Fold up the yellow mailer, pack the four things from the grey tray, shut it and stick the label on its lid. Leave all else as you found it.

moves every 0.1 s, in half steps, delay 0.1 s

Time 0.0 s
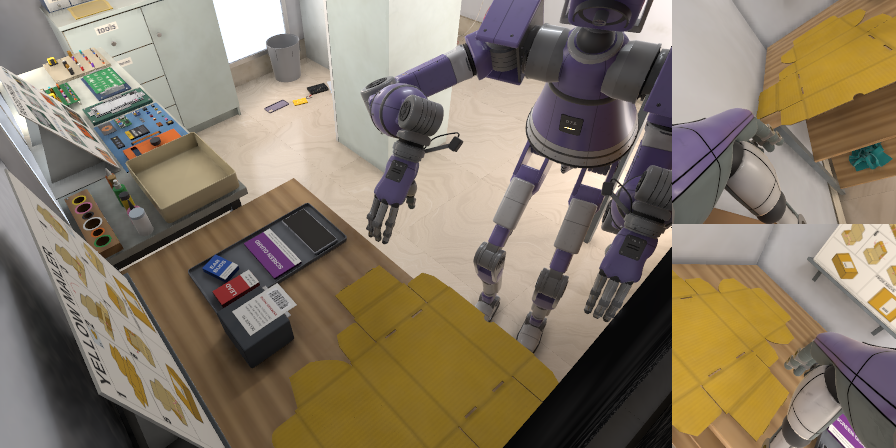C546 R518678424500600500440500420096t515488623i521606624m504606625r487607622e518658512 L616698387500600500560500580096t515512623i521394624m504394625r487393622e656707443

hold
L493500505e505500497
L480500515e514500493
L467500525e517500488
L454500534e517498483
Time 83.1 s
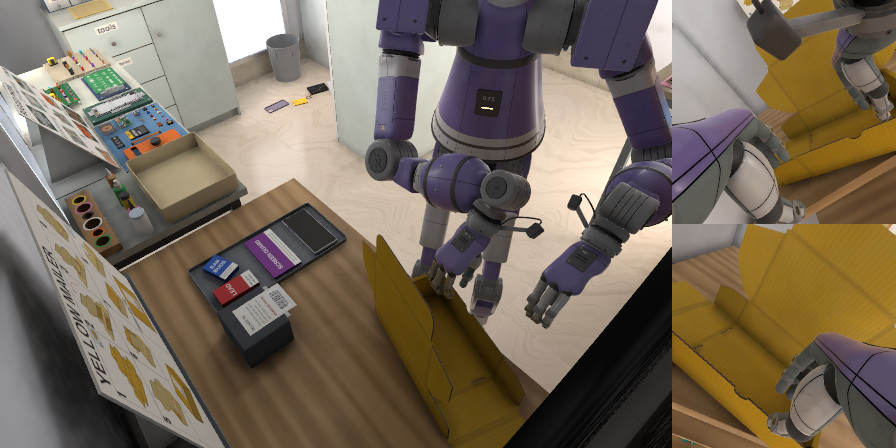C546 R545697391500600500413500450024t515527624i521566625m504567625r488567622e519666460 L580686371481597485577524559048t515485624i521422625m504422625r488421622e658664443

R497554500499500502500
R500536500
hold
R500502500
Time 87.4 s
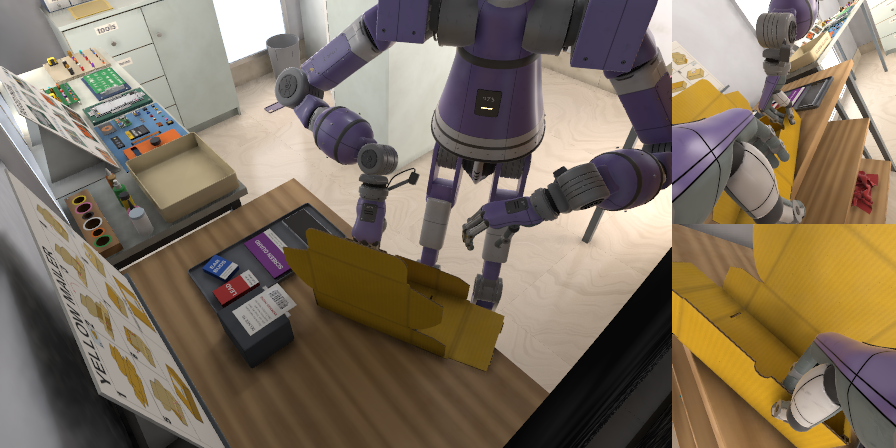C546 R504706427500600501471501404000t516539623i519552626m504551623r488548621e465643508 L564689418476597503596524486048t515485624i521422625m504422625r488421622e663661443

R476510519502488501500 L490502525501514498500
R491516508503494500500t501525488m501497499r501496498 L497502510
R496520502
R500516500500500500500 L500500500
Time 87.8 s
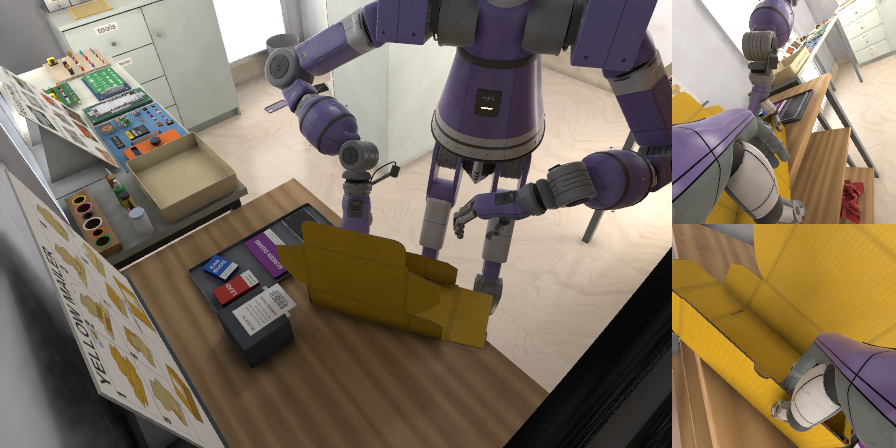C546 R499708431500600502481502402000t516539623i519552626m504551623r488547621e462635513 L562690424477597506594524476048t515485624i521422625m504422625r488421622e661662441

hold
hold
hold
hold
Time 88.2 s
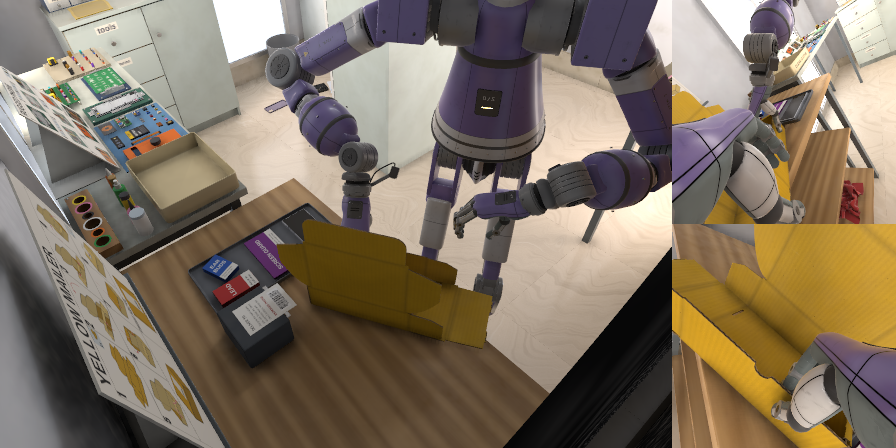C546 R499709431500600501481501402000t515539623i519552625m505550623r488547621e462635513 L562690425477597506594524476048t515485624i521422625m504422625r488421622e661662441

hold
L498498499
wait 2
L495522496500502500500e492508509
L489550494
L486574491500504500500
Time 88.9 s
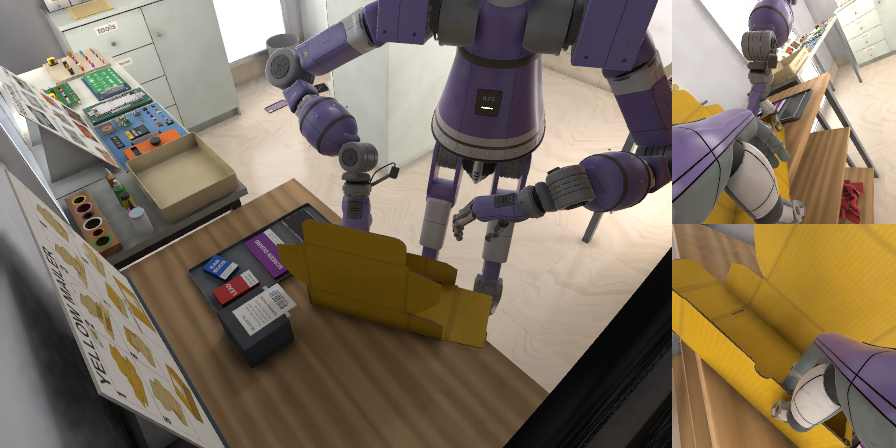C546 R499709431500600501481501402000t515539623i519552625m505550623r488547621e462635513 L561693424477597507594524475048t515485624i521422625m504422625r488421622e660663442

L483584489
L481574479500504500500
L475550464
L462524443
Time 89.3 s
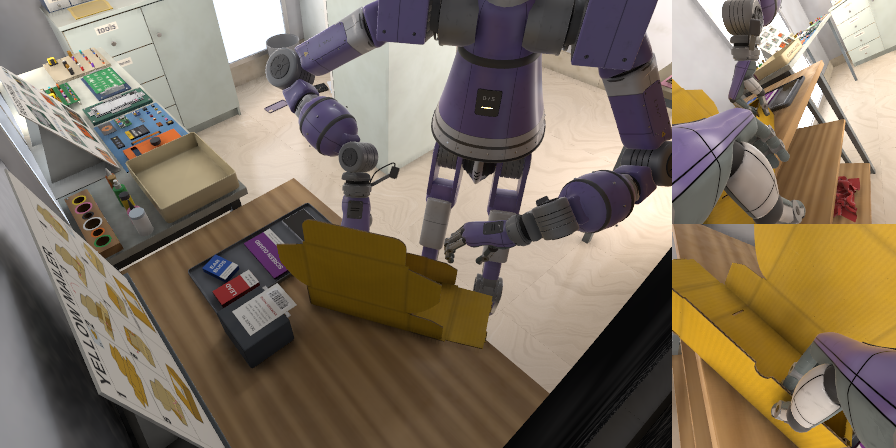C546 R499709431500600501481501402000t515539623i519552625m505550624r488547621e462635513 L557709421477597508593524473048t515485624i521422625m504422625r488421622e655666443

L448508431
L430498437
L416496454r499500500
L409494485
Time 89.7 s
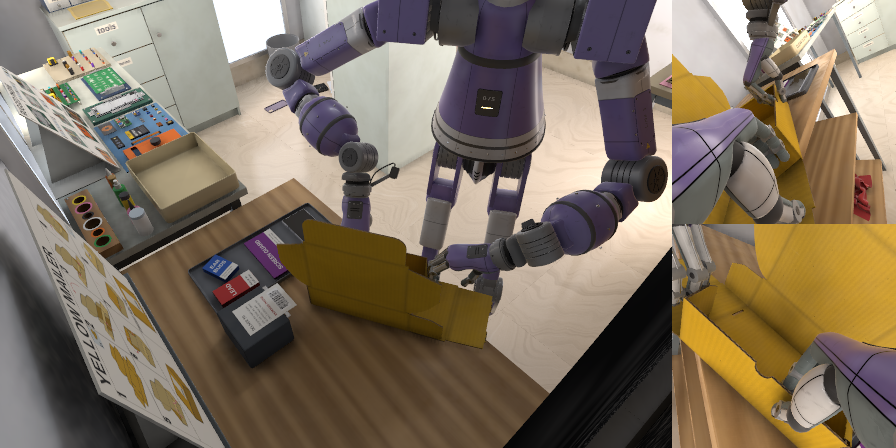C546 R499709431500600501481501402000t515539623i519552625m505550624r488547621e462635513 L545711408477597508593524472048t515485624i521422625m504422625r488421622e642668435

L415494513m500499500
L435496535
L461498541i501498501
L484500529i501498501
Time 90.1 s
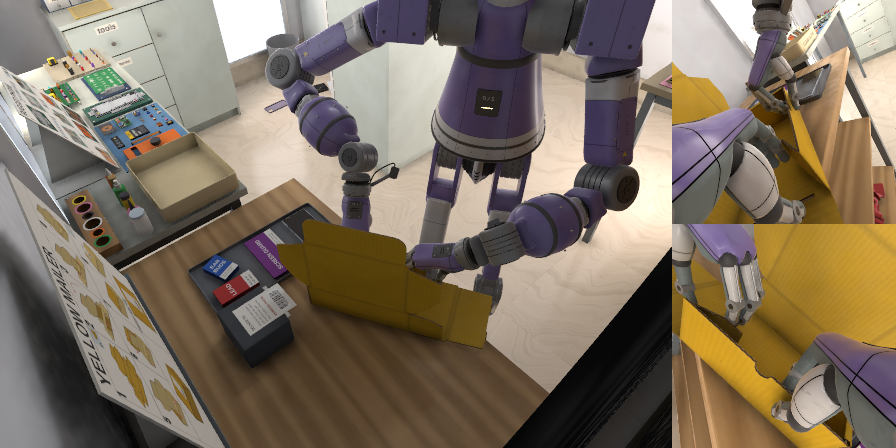C546 R499709431500600501481501402000t515539623i519552625m505550624r488547621e462635513 L529710411477597508593524473048t515485624i520423625m504422625r487421622e627670432

L496500507i501498500
L504498483
L512494463
L521484452
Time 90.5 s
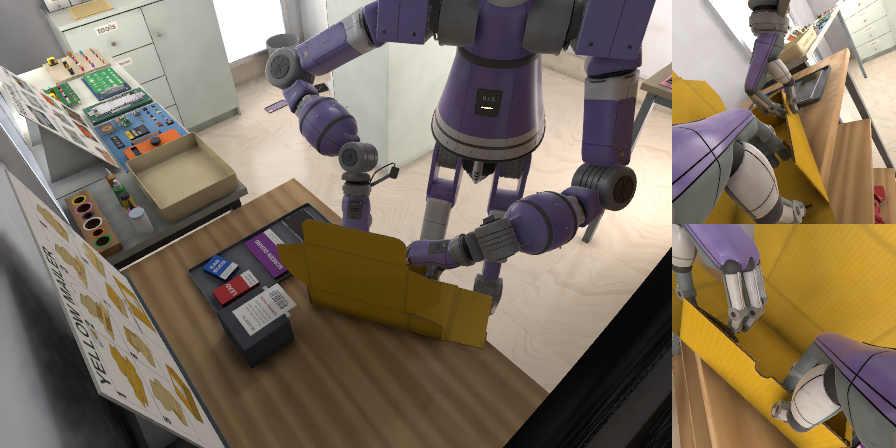C546 R499709431500600501481501402000t515539623i519552625m505550624r488547621e462635513 L529709411477597507593524473049t515485624i521421625m504422625r487421622e626670433

Ri500481491m499498499r500498499 L526472456
L521454468
L514444480i500501500
Ri498482492 L522454474500500503500e513492487
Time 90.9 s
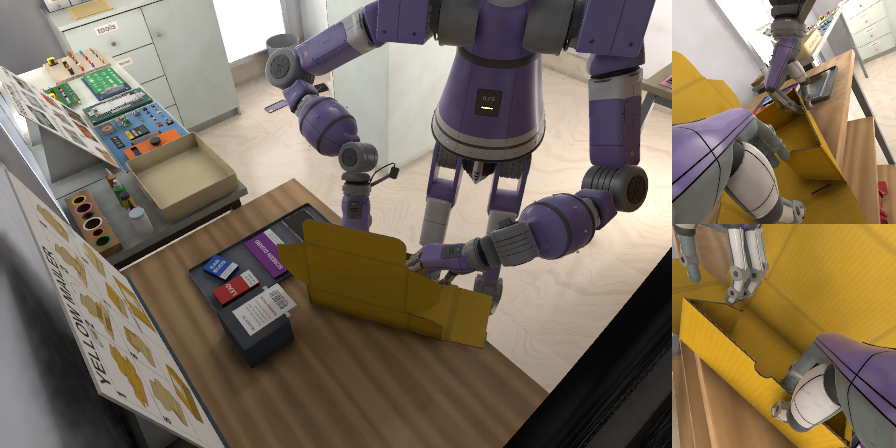C546 R499709431500600501481501402000t516539623i521552626m504550623r488547621e462635513 L533702404477597507593524473049t515485624i521421625m504422625r487421622e629668428

L535478461501500506500
L552498447502500507500
L560508433502500510500
L561516426504500511500
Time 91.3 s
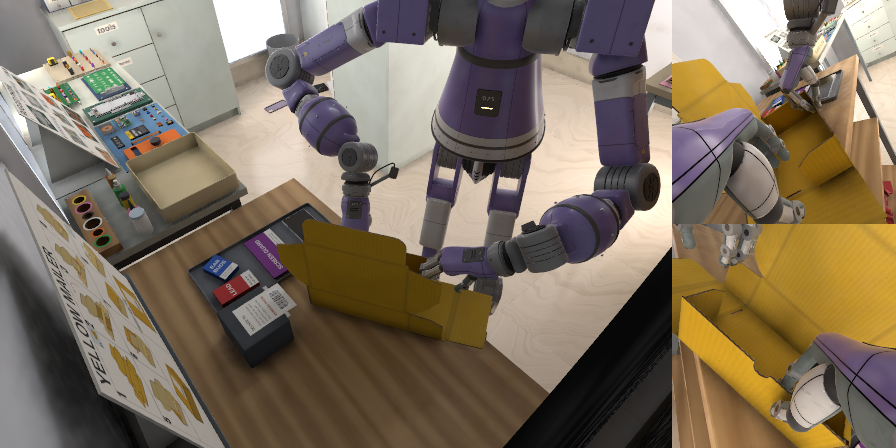C546 R498709431500600501481501402000t516539623i523552626m504550623r488547621e462635513 L542698394473596508592528473049t515485624i521422625m504422625r487421622e633665425

L552522424504500508500
L528534419502500504500
L501546418
L478546423
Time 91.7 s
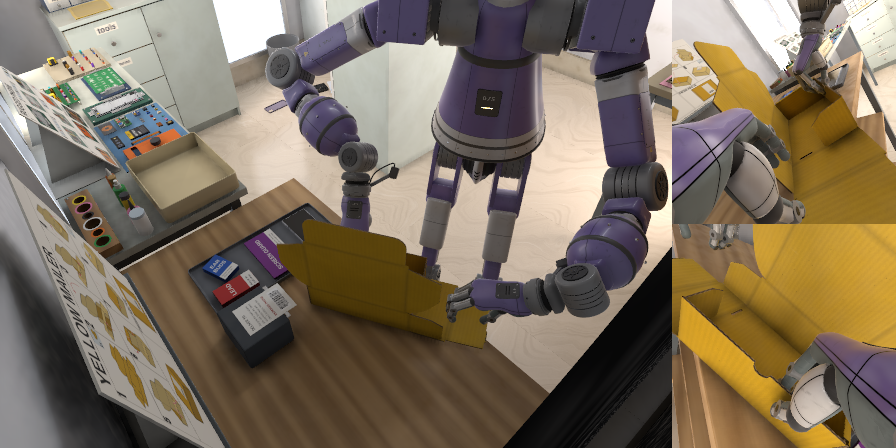C546 R498709431500600501481501402000t516539623i523552626m504550623r488547621e462635513 L550703378467594510590534473049t515485624i521422625m504422625r487421622e634662421

L464540434
Rt499525488 L452526471
L450514508
L473506545
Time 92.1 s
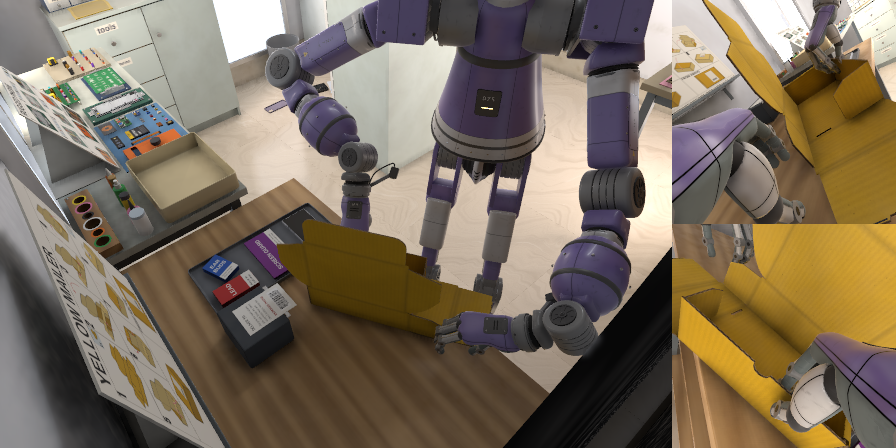C546 R498709431500600501481501402000t516539623i523552626m504550623r488547621e462635513 L542710368467594510590534473049t515485624i521422625m504422625r487421622e618657412

L496502571
L500502585
L485502591
L463504589
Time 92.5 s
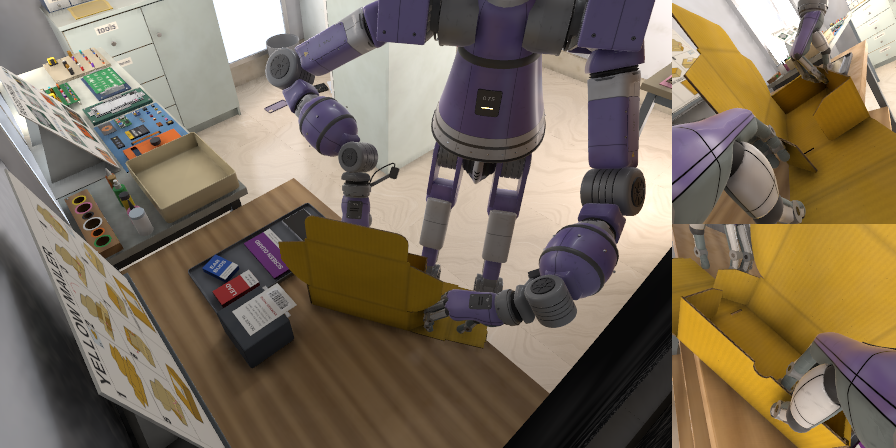C546 R498709431500600501481501402000t516539623i523552626m504550623r488547621e462635513 L540711383468594509590534473048t515485624i521422625m504422625r487421622e624663421

L446504575i500499500
L437504554
L439502527
L442500504r500498500
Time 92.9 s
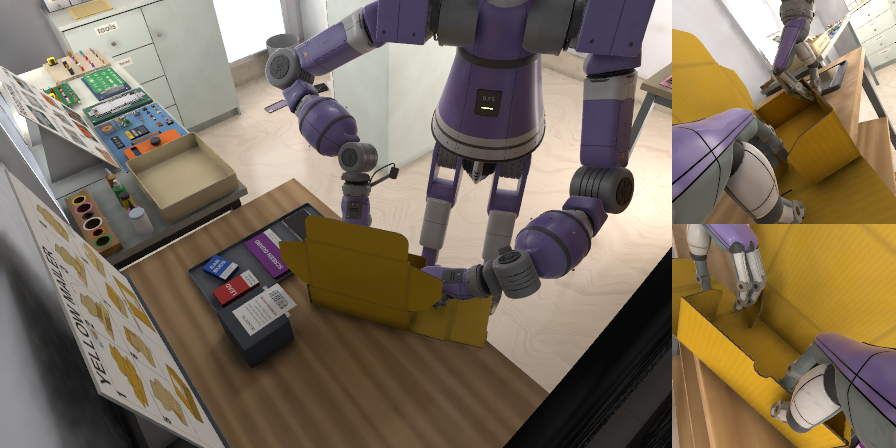C546 R498709431500600501481501402000t516539623i523552626m504550623r488547621e462635513 L529712397468594510590534474049t515485624i521422625m504422625r487423622e623668428

L450500492
L471500491r500498500
Ri496481491m501499500 L494500498
L516498508
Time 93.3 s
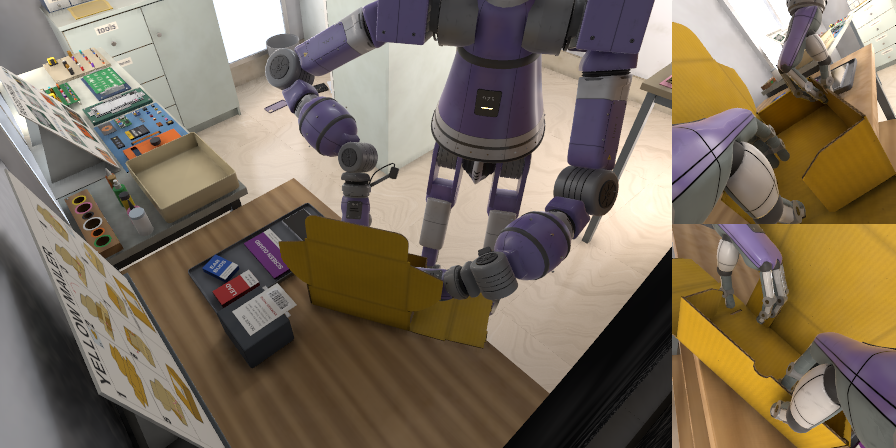C546 R498709431500600501481501402000t516539623i523552626m504550623r488547621e462635513 L520711397468594510590534473049t515485624i521422625m504422625r487421622e614667427

L533494517
L545484514
L546472510
L536452504502500501500
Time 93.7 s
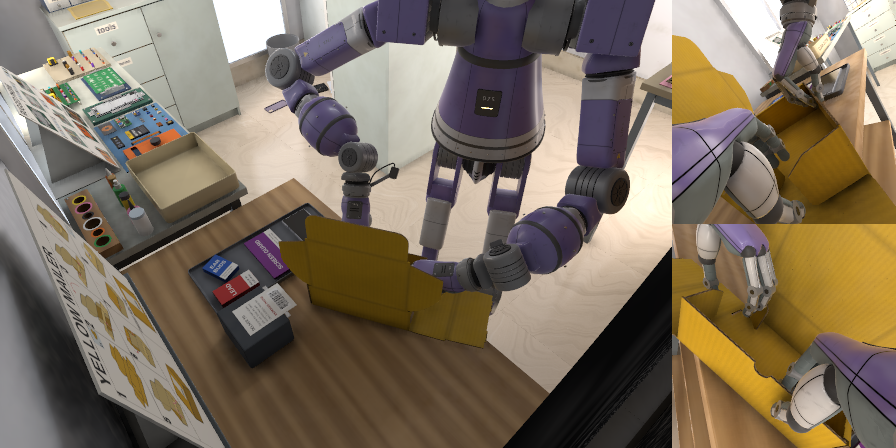C546 R498709431500600501481501402000t516539623i522552626m505551624r488547621e462635513 L527709399468594509590534473049t515485624i521422625m504422625r487420622e621669429

L527434502502496504500
L539440503503482513500r500501500
L559452507503470521500
L562466510505468522500
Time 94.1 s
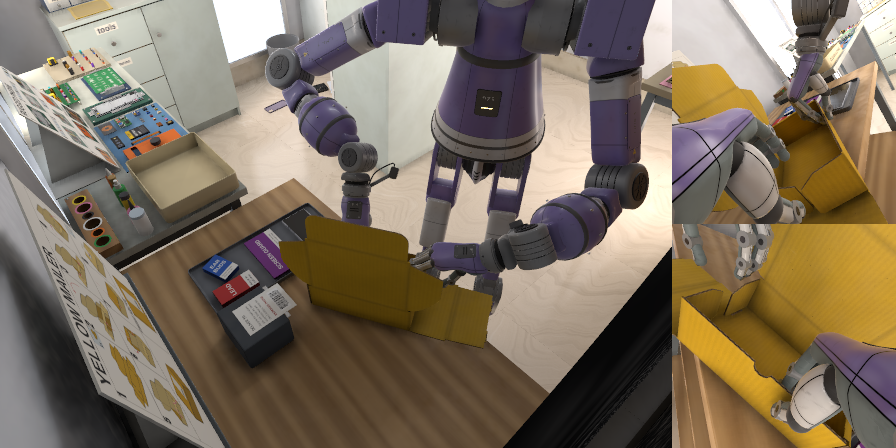C546 R498709431500600501481501402000t516539623i522552626m505551624r488547621e462635513 L536696400461592507590540482049t515485624i521422625m504422625r487421622e632669431

L550474508505470519500
L530486504503482513500
hold
Rt499525489i497480490r501497498
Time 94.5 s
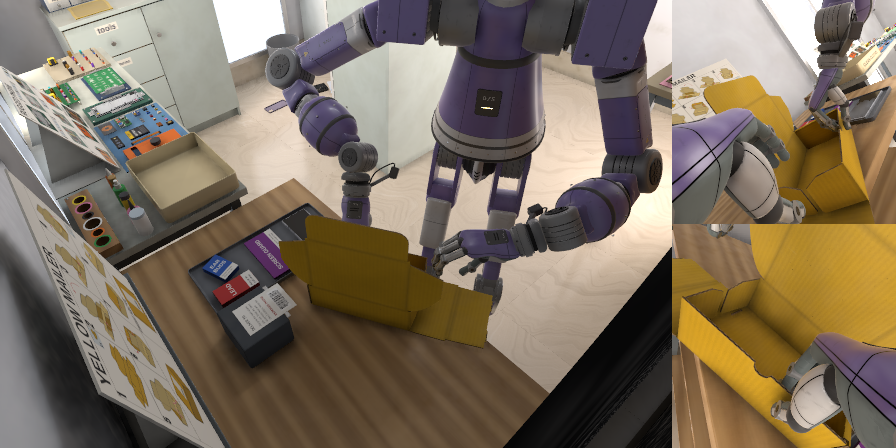C546 R498709431500600501481501402000t516539623i522552626m505551624r488547621e462635513 L544691402450586501586550498049t515485624i521422625m504422625r487421622e645671443

hold
L500502500
hold
L500502500
L502504501
Rr500498499
